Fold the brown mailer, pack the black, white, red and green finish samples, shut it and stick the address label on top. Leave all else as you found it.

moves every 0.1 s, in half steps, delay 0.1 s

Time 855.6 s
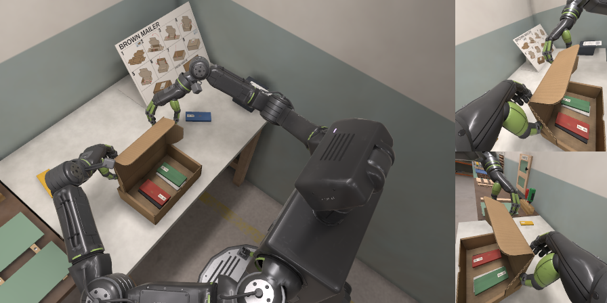C556 R471716422497592462401491486051t515513624i521580626m504579625r487580622l472582609e566699433 L439716378535592516520509403051t514486624i521421625m504421625r488420621l473418609e461686280

R528516474499504509500 L532518481509496501500
R533520477499504511500e548528506 L533520477509496501500
R530522482499504511500t501502500 L531524478509496503500t502498500
R527526485499504511500 L527526481512496505500
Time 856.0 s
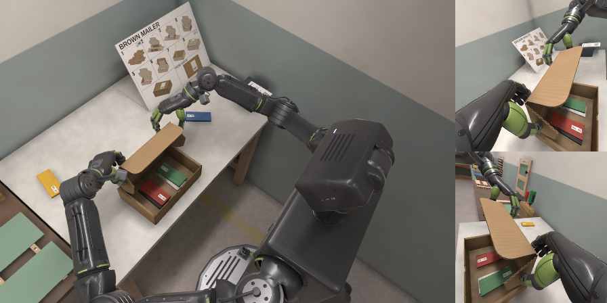C556 R476720416490592462402485489051t514514624i521580626m504579625r487580622l472582609e574704433 L446720375533592522523515404051t514486624i521421625m504421625r488420621l473418609e462690273

R525526486502506512500 L524526482513496506500e512516458
R525526486502506514500t502501500i500499500 L522526483511496507500
R524526484502504512500 L524526484510496505500t501499501
R521524481503500510500 L527524485508498506500i501502501
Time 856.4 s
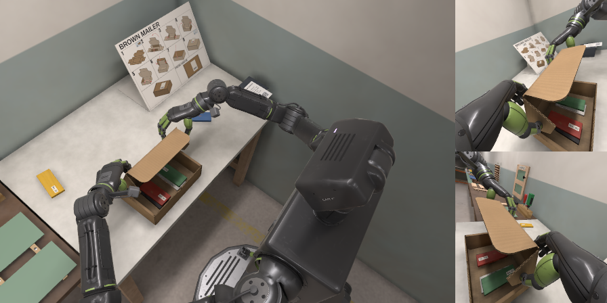C556 R480726413480591463403475492051t515514624i521580626m504579625r487580622l472582609e585710433 L451726372528591532525525406051t515486624i521420625m504421625r488420621l473418609e465694263

R521522481505500509500t501501500 L525522488507500508500
R519524481506500506500 L524524488505500509500
R519524481506500506500 L524526490504500507500i500502500
R517526482505500509500i500498499 L524526490504500507500
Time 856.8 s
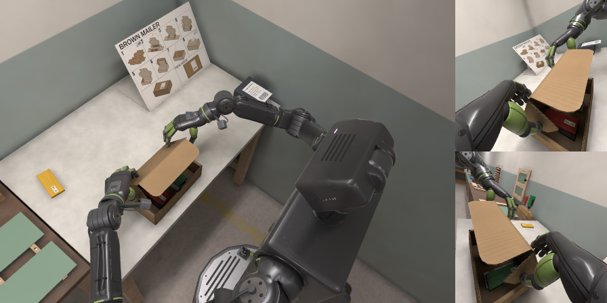C556 R484731410474591466405470492051t515514624i521580626m504579625r487580622l472582609e592714431 L455731369523590536524531408052t515486625i522420626m504421625r488420621l473418609e467697256

R516528484505500509500 L522528491504500507500
R514528485506500506500 L521530493504502507500t502498499i500502500
R509522489506500504500t502502500 L515524495504502505500t502497499
R504510494i500499501
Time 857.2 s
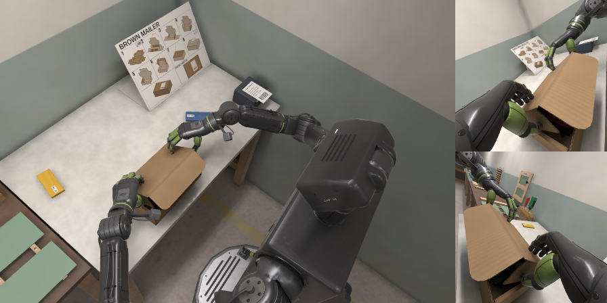C556 R487736407469590470407465491051t514514624i521579625m504579625r487580622l472582609e598717429 L459736368518590540522536409052t514487625i521421626m504421625r488420621l473418609e470700252

R494486508t502503500 L490488503
R480458529i500500501 L466460511498500501500
R477440552 L445442505t502497500
R489438564 L436440489i499502499
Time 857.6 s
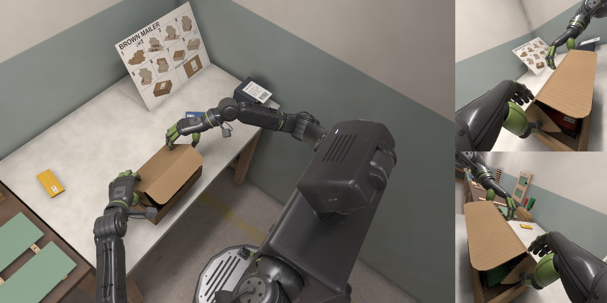C556 R485732411468590471407464490049t516515624i521579626m504579625r487580622l472582609e597716430 L455732369518590540521536409050t516485624i521421626m504421625r488420621l473418609e469700253

R501454554t499500500 L450454480t499500500i499500499
R504476526t499499500 L477476488t499502500i500499500
Rt499498500 L496492495
Lt499501500
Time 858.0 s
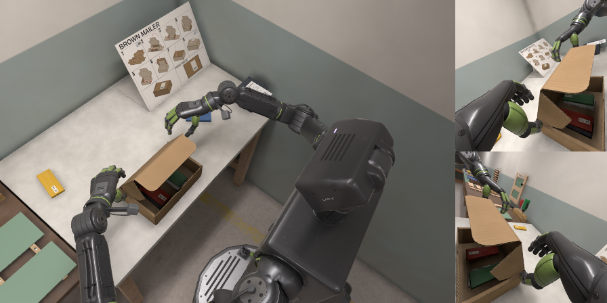C556 R484725420468590471407464490049t516516624i521579626m504579625r487580622l472582609e594711433 L446725367518590540521536409049t516485624i521421625m504421625r488420621l473418609e467696254

L502498499
R493502498502492499500t500492500i500509500m500508500r500508500l500508500 L502476506496496499500m500501500r500501500l500501500
R478508497509480495500 L504436513490488495500
R467512496517472493500 L507414529486482494500
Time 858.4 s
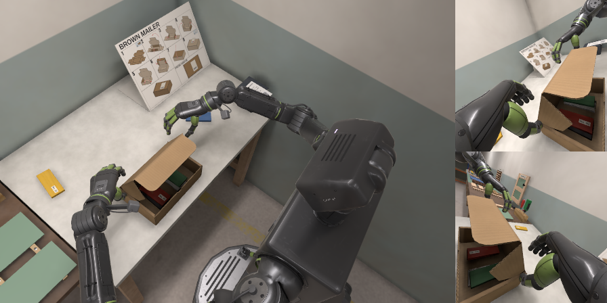C556 R483725420470591471407465485058t515510624i521584626m504583625r487584622l472588610e593711433 L446721367518591538524534409049t515485624i521421625m504421625r488420622l473418609e467695255

R463510497518468492500 L510418551483482493500e468448565
R465510496517468493500 L514424569481482493500
R465510496517470493500 L517426574481482493500
R467510494517470493500 L535440569483482493500
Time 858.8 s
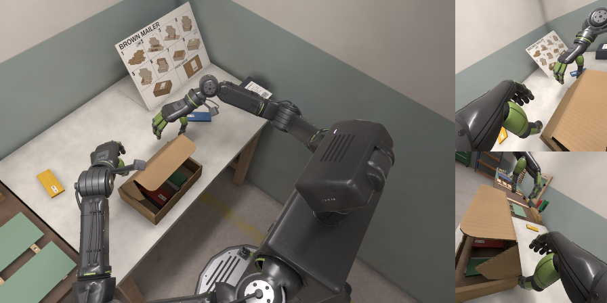C556 R475729419482596477412474460065t515507624i521588626m504587625r487588622l473588610e578708433 L448704379518594528537520409049t515485624i521421625m504421625r488421622l473419609e461684267

R467510494517468493500 L557458561481480493500
R467512494517470493500 L578484547481478493500
R467510494518470492500 L590506532481480493500
R467510494518470492500 L595520520483482493500
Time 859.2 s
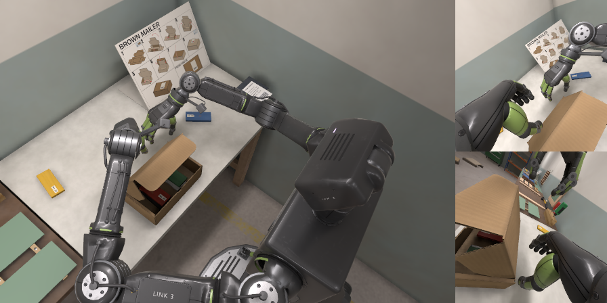C556 R467732419493599487423486438065t515507624i521588626m504587625r487588622l473588610e562702429 L462698391520597517552504415049t515485624i521421625m504421625r488421622l473419609e459675286

R466512492517470493500 L594524518483482493500e511488560
R472526492515474493500 L574532514487486494500
R482550495511482496500 L535544506
R491566497506490498500 L510548499500500500500
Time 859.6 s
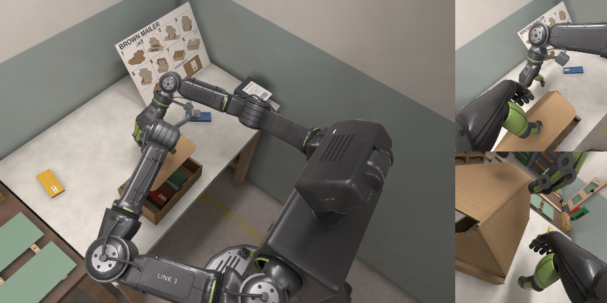C556 R460737419500600498438498422066t515507624i521588626m504587625r487588622l473588610e546693422 L479705394522597509561493421049t515485624i521421625m504421625r488421622l473419609e461674297

R498576494 L506544494503500503500
R510558491 L508536491504500507500
R523526486503500501500 L510534491505500509500
R524502488 L510538493507500510500t499499500
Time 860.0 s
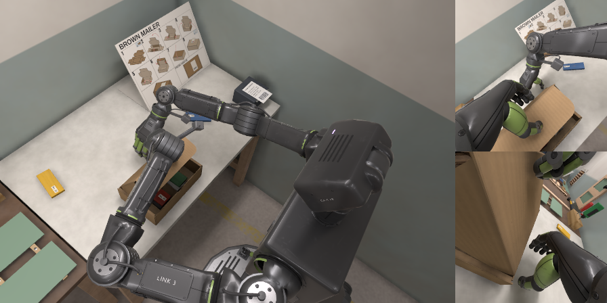C556 R460751417501600499440500420066t515507624i521588626m504587625r487588622l473588610e542696416 L480714393519598511561497421050t516486624i521421625m504421625r488421622l473419609e462679296

R515498493 L509538495511500513500
L504538499509502514500
L494538502509502514500
L497538499512500519500t499497500
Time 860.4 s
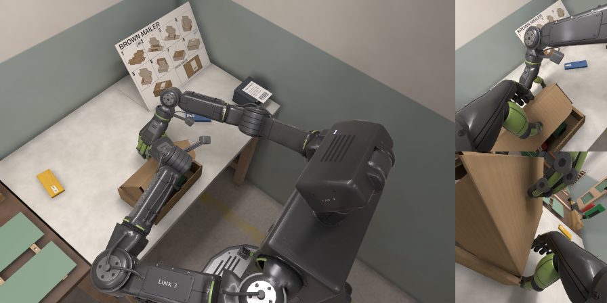C556 R463751416500600500440500420066t515507624i521588626m504587625r487588622l473588610e547700419 L481722393510598517560508421051t515487624i521421625m504421625r488421622l473419609e462685293

Ri500500499 L512536490517498526500t499496500
L522536483520500529500t498495500e512540479
L524536482522500531500t498495500e514544479
Ri501500500 L522538484522500531500t499496500i500502500m500501500r500506500l500506500
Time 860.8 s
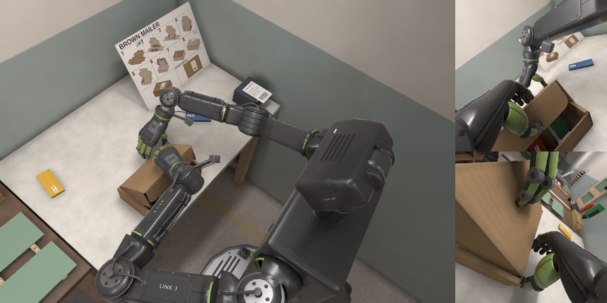C556 R462751416500600500440500420066t515506624i521587625m504587625r487588622l473588610e546699418 L483730391492595530557529423051t516486624i521420626m504421625r488421622l473419609e464693290

L520544485520500531500t500493499i500505499m500502499
L515532489516500524500
L509516495t500495500
Lt500497500i500504500m500501500
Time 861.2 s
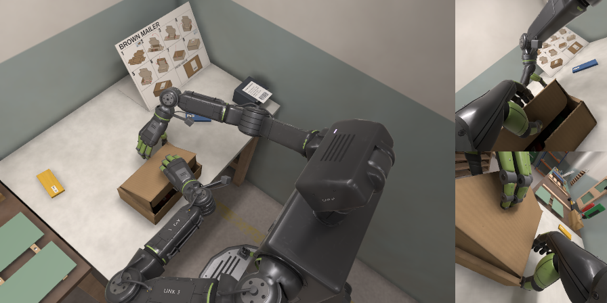C556 R462751416500600500440500420066t515506624i521587625m504587625r487588622l473588610e546699418 L486736389475587542550548429049t516484624i521420625m504422625r488426622l473424609e468704286

Ri501501501 Lt500498500i500503500
Lt500498500
Lt500499500i500502500
hold
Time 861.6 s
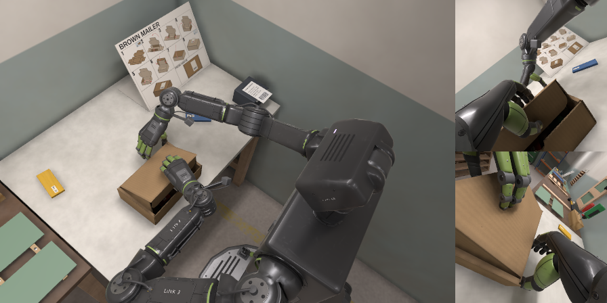C556 R462751416500600500440500420066t515506624i521588626m504587625r487588622l473588610e546699418 L486737389475587542550549429050t516485624i521420625m504422625r488426622l473425609e468704286

Lm500500501
Li500504500
L501500497496500493500t500499500i500502500m500501500
L503500497486500481500t500499500i500499500m500500499
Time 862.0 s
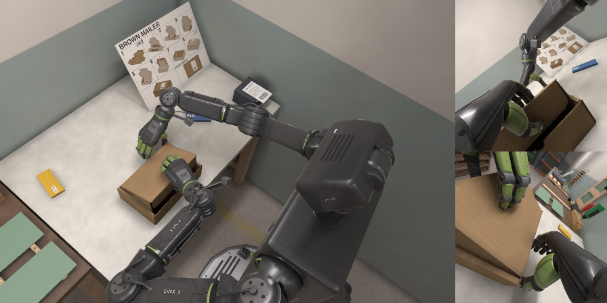C556 R462751416500600500440500420066t515506624i521588626m504587625r487588622l473588610e546699418 L486737389475587542550549429051t516486624i521420625m504422626r488426622l473425609e468704286

Ri500499499 L505500496481500473500t500501500i500498500m500498499r500498500l500498500e486468509
L504500494478500469500t499502500i500496500m500497500r500495500l500495500
L504498494477500467500t499508500i500490500m500491500r500487500l500487500
L506500494477500467500t499512500i500486500m500486500r500481500l500483498
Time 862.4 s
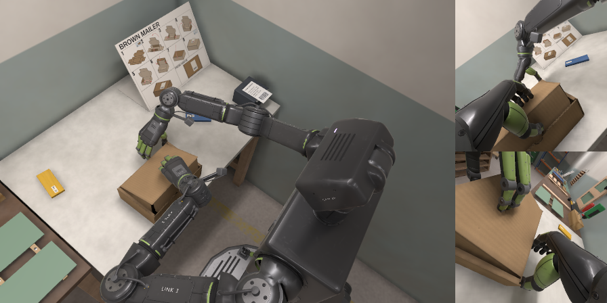C556 R462751416500600500440500420065t515506624i521587625m504587625r487588622l473588610e546699418 L487737388494596528558527423059t516490625i521416625m504417625r488422622l473421610e466699287

R502484506 L508504491480500469500t500509500i500492500m500487500
R500462519 L508510491480500471500t500504500i500498500m500491500r500493500
R507444527 L508514493483500474500l500498499
R522440531 L508518493484500478500m500499501
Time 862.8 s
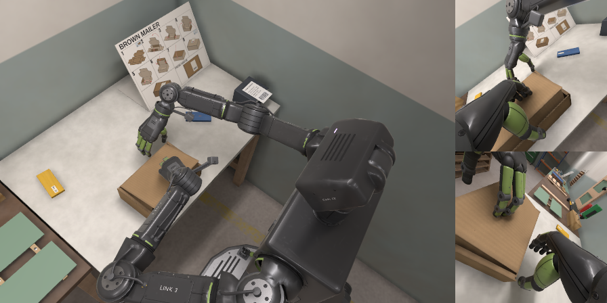C556 R462746419500600500440500420065t515506624i521587625m504587625r487588622l473588610e546697419 L489739386515598514561501421082t515500625i521406626m504402624r487405622l473406607e465695289

R535438531 L510520493488502483500m500501501
R537438530e528480535 L510518493493502490500m500504501
R529452520 L506516494496500495500m500505501r500501500
R515476508 L504514494m500506501e500500500
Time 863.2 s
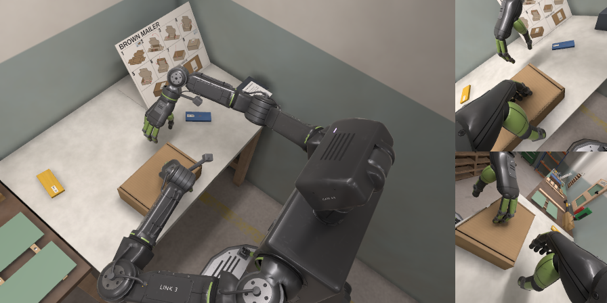C556 R468735425500600500440500420065t515506624i521587625m504587625r487588622l473588610e551694426 L491742384525596507560490421083t515500625i521406626m504400625r487405622l473407608e465695289

L503514495m500506501
Lm500508501
L504500494
L504476494m500508501
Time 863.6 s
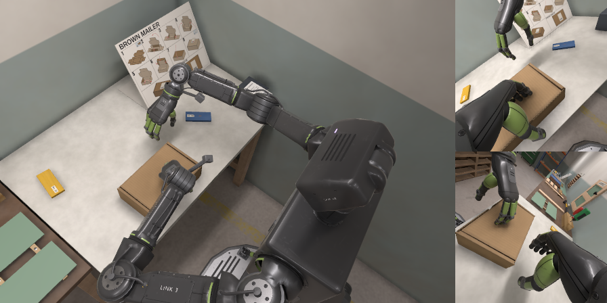C556 R470732426500600500440500420066t515506624i521587625m504587625r487588622l473588610e553692427 L491743384525597508560491421081t515500625i521406626m505403625r488406622l473407608e465695289

L501446497m500506500
L502424499m500500499
L502436499m500497500
L502468499
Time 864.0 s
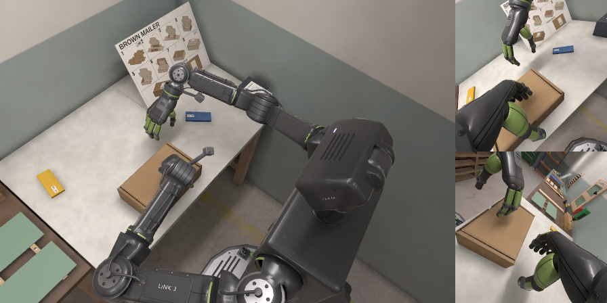C556 R470733426500600500440500420066t515506624i521587625m504587625r487588622l473588610e553693427 L491732384526596506560489421078t515500625i521406626m504409625r488406622l473407608e463691290

hold
hold
hold
R537502518499512511500t500512500i500488500m500488500r500488500l500491500
R574504535497524522500
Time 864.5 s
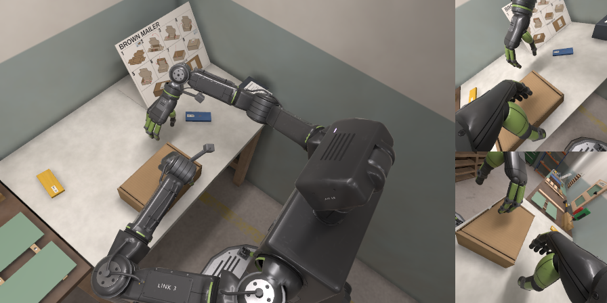C556 R470733427500600500440500420066t515506624i521587625m504587625r487588622l473588610e553693427 L491730384526596506560488421079t515500625i521406626m504407626r488406622l473407608e463689290

R594506544496528527500t500501500i500499500m499500500r500493500l500495499
R591506540495528525500t500509499i500496500m500499499r500496500l499497499
R586506540497526524500t500503500i500497500m500496500
R584506538497526524500m500495500
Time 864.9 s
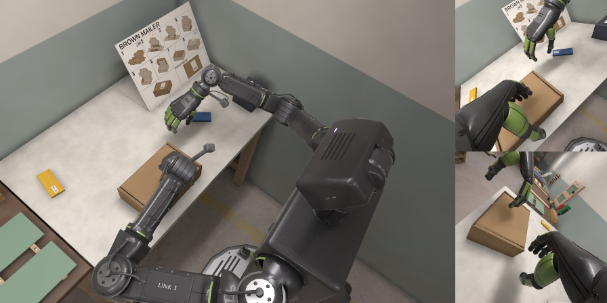C556 R486734435482598499427486433049t515515624i521579625m504580625r487577622l473579609e582704436 L492730384526596506560489421079t515500625i521406626m504407626r488406622l473407608e463689290

R584508538497528524500t500503500i500498500m500499500l500499500
R586508538495528525500t501514497i500493499m500498499e628494493
R585506536495526525500t500505500i500498500m500498500
R583508536497526524500t499495500i500502500m500499500
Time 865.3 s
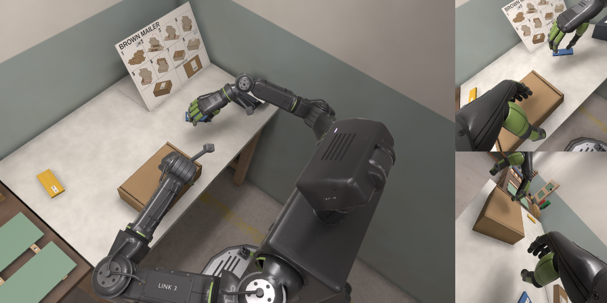C556 R504736444464593502419469450035t516524624i521572625m504575625r487575622l472577609e611705436 L492730384526596506560488421079t515500625i521406626m504407626r488406622l473407608e463689290

R581510535497526524500i500504501
R580510533497526524500
R580510533497526524500
R582512535495526525500t500500501
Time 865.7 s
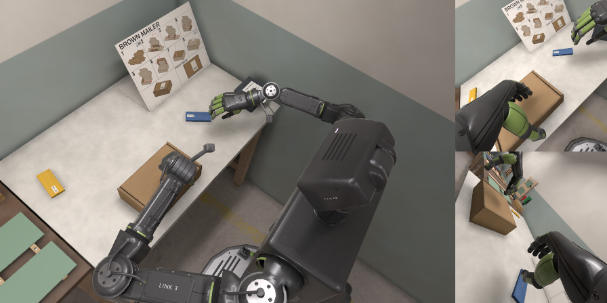C556 R522737453448585508418453468040t515519624i521574625m504574625r487575622l472577609e634702429 L492730384526596506560489421079t515500625i521406626m504407626r488406622l473407608e463689290

R583512536495526525500
R586512538497528524500
R587514535495528525500
R585514536495528525500e507554418
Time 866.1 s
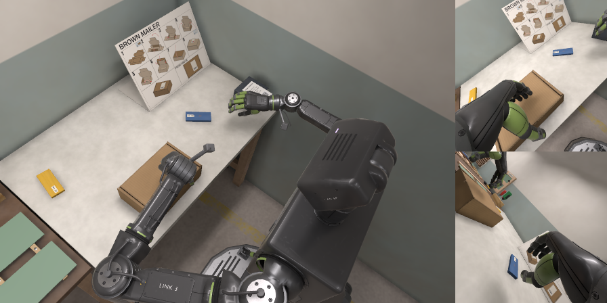C556 R539739462435574519424437486040t514519625i521574626m504574625r487575622l472577609e645713411 L492730384526596506560489421079t515500625i521406626m504407626r488406622l473407608e463689290

R582514535495526525500
R582514535495526525500
R582512535495528525500
R581510535497528524500e481534454
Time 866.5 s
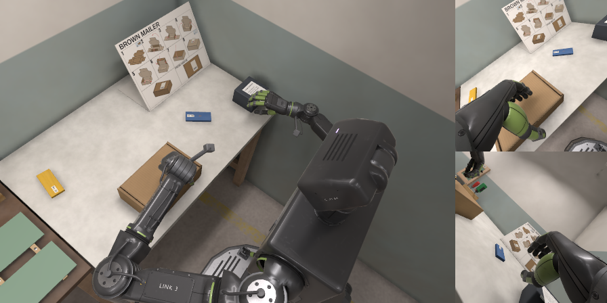C556 R555741470428563529434425501040t514519625i521574626m504574625r487575622l472577609e645724394 L492730384526596506560489421079t515500625i521406626m504407626r488406622l473407608e463689290

R578510534497528524500e478528465
R579508536496528527500e474526472
R581508535496528527500e464528480
R578510534497526524500e458530486
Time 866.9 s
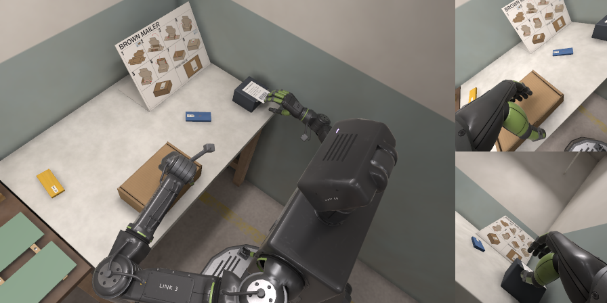C556 R575743480425548545454413517040t514519625i521574626m504574625r487575622l472577609e640731385 L492730384526596506560489421079t515500625i521406626m504407626r488406622l473407608e463689290

R548506520499516515500e471518495
R514500506499506504500e489506499
hold
hold
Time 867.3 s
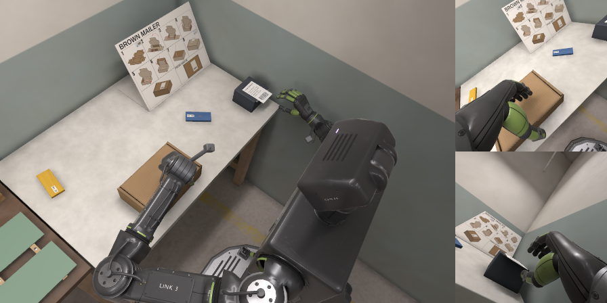C556 R586745485426540554468408524040t514519625i521574626m504574625r487575622l472577609e635735384 L492730384526596506560489421079t515500625i521406626m504407626r488406622l473407608e463689290

hold
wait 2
R501496496
hold
hold
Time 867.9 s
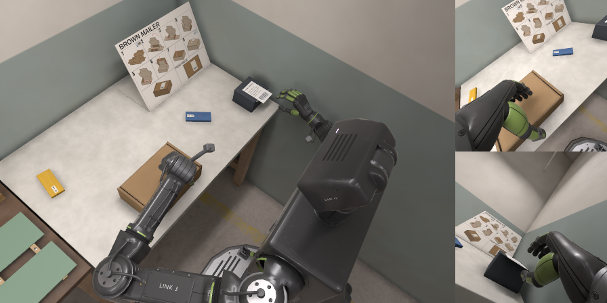C556 R586744485426541554467409524040t514519625i521574626m504574625r487575622l472577609e635735383 L492730384526596506560489421079t515500625i521406626m504407626r488406622l473407608e463689290

hold
R484508509t501506500i500494500m500496500r500494500l500495500
R467516521
R459516528t500506500i500494500m500496501r500494500l500495500
R459512528t500505500i500494500m500496501r500494500l500495500
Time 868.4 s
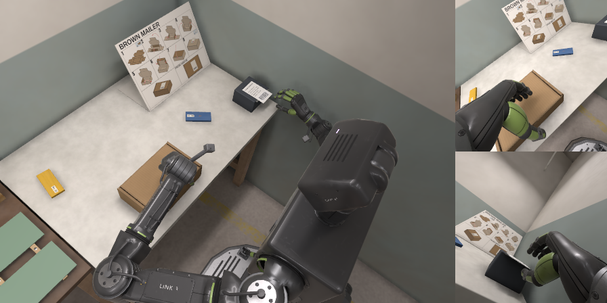C556 R583746487426540554467408524032t515524625i521570626m504571625r487570622l472573609e632736386 L492730384526596506560489421079t515500625i521406626m504407626r488406622l473407608e463689290

R459508528t500505500i500494500m500495500r500494500l500495500
R462502527t500505500i500494500m500494500r500494500l500495500
R478498516t500505500i500494500m500494500r500494500l500495500
Rt500505500i500494500m500494500r500494500l500495500
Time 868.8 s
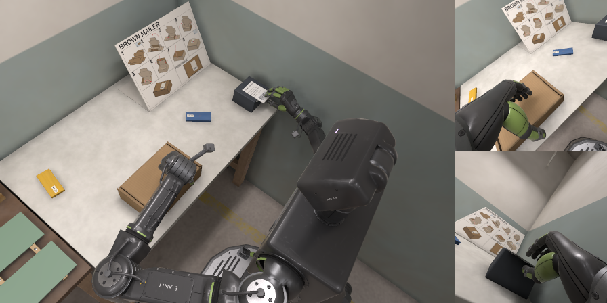C556 R573749494426540554467409524020t515530625i521563626m504566626r487563622l472567609e625737393 L492730384526596506560489421079t515500625i521406626m504407626r488406622l473407608e463689290

Rt500505500i500494500m500494500r500494500l500495500
Rt500505500i500494500m500494500r500494500l500495500
Rt500506500i500493500m500494500r500494500l500495500
Rt500506499m500494499l500495500
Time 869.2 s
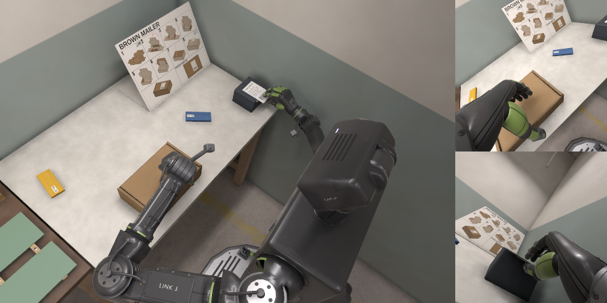C556 R573749495426540554467409524006t515536625i521556626m504558626r487556622l472561609e624737394 L492730384526596506560489421079t515500625i521406626m504407626r488406622l473407608e463689290

Rt500506499i500497499m500494499l500495500
Rt500506498i499494498m500499499r500495499l500492500
Rt501511496i499492497m500499499
Rt501515494i499489496m500498498r501497499
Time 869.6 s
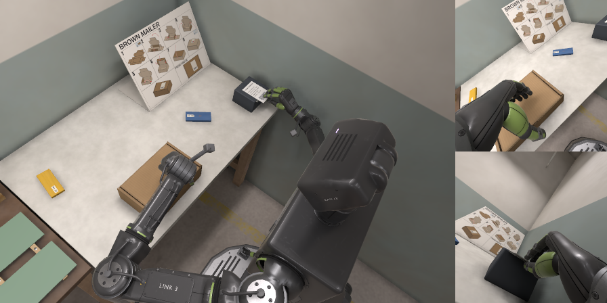C556 R573749495426540554467408524000t515539625i521553626m504553626r487551622l472554609e624737394 L492730384526596506560489421079t515500625i521406626m504407626r488406622l473407608e463689290

Ri499490496m500497498r501496498
Ri499489496m500496499l500499500
Rm500497499
hold
R499498498
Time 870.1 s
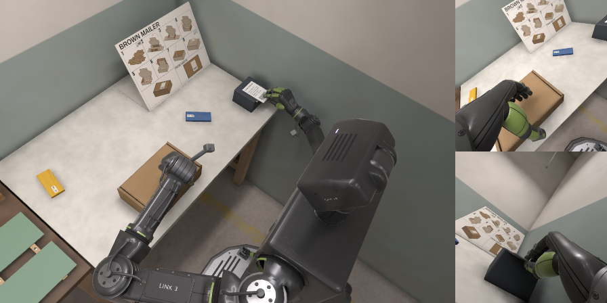C556 R573749495426540554467408523000t515540624i521552626m504553625r487550622l472549609e624737394 L492730384526596506560489421079t515500625i521406626m504407626r488406622l473407608e463689290

R499488498
R499476498
R499470498e520494496
R501464497
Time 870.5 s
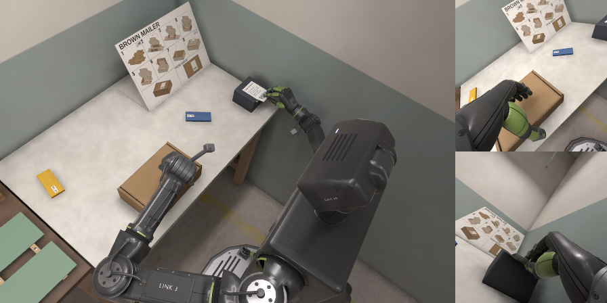C556 R572747495426540554467409524000t515540624i521551626m504552625r487550622l472549609e625736394 L492730384526596506560488421079t515500625i521406626m504407626r488406622l473407608e463689290

R501450496
R499436496
R499430498
R499430498
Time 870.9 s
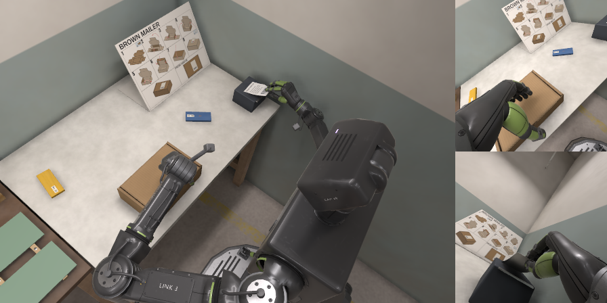C556 R572737495426541554467409524000t515541624i521551626m504553625r487547621l472549609e630735393 L492730384526596506560489421079t515500625i521406626m504407626r488406622l473407608e463689290

R499432498e533478506
R501436497
R501460496
hold
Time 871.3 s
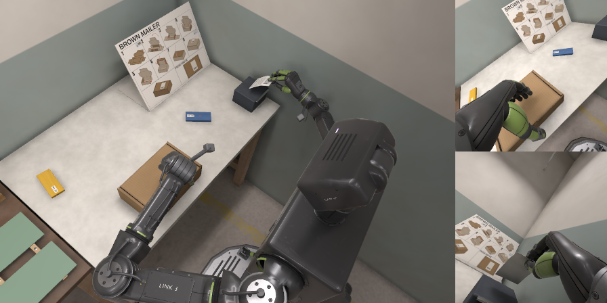C556 R572723495426541554467409524000t515541624i521551626m504553625r487547620l472549609e637730394 L492730384526596506560489421079t515500625i521406626m504407626r488406622l473407608e463689290

R499496498
hold
R496496493 L497498497501502502500t500495500i500505500m500505500r500505500l499506502
R467490470 L484498495501514504500t500489500i500511500m500511500r500511500l499513501
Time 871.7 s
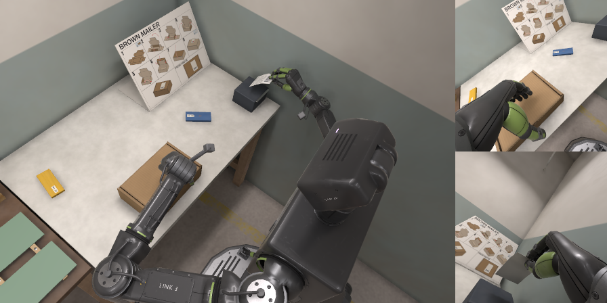C556 R572721495426541554467409524000t515541624i521551626m504553625r487547621l472549609e637730395 L492730384526596506560488421079t515500625i521406626m504407626r488406622l473407608e463689290

R437484447 L470500493504530505500i500511500m500511500r500511500l500512501
R421480435501500502500e498512473 L461502489504536507500t500490500i500511500m500512500r500511500l500508499
R420480433503500503500e497508478 L459502490504536507500t500490500i500510500m500506500r500505500
R421482435e495508485 L462502491504536507500t500491500i500505500m500506500r500505500l500502500
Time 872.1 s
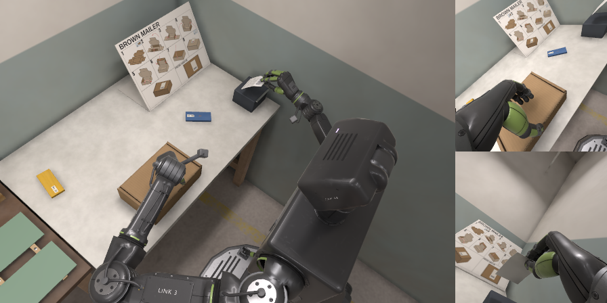C556 R561718486426540554468408524000t515541624i521551626m504553625r487547620l472549609e637732390 L486730383523597503545492411056t515489625i521419626m504419626r488419622l473421609e462688286

R423482436501498502500 L464502493502536508500t500497500i500503500r500504500
R423482436501498502500t502512496m501496498 L464502493503536510500i500502499m500502499
R423480436503498501500 L463500491505536509500t500496499i500504499m500503499
R421480435 L461502489504538507500t500498500i500501500m500501500
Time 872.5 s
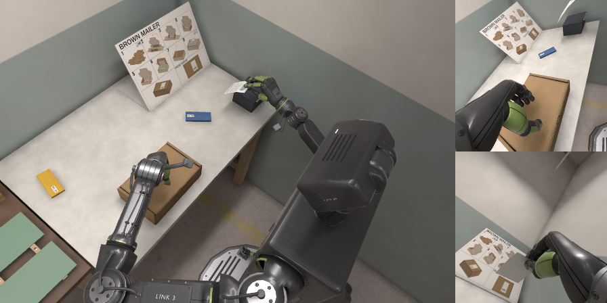C556 R543715472425539554469408523000t515541624i521551626m504553625r487547620l472549609e636733387 L477731382518598500520496402043t515482625i521425625m504425626r488424622l473423609e461686282

R421480435503500501500 L461502489502538508500
R421480435501500504500e483496533 L463502491503536510500e499494503
R422484434501498504500e472502530 L463502491505536509500i500499500
R428490431e464510518 L463502491504538507500
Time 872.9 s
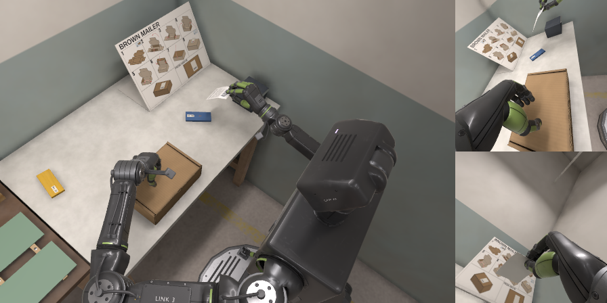C556 R525711459424537554470407522000t515541624i521551626m504553625r487547620l472549609e634732393 L468732380512599498492499400040t515480625i521426625m504426626r488425622l473423609e461685281

R434498425e458522499 L463502491502538508500
R442508416503498501500e454532473 L463502491503536510500
R449516411e454536448 L463502491503536510500
R452520410 L463502491504538507500
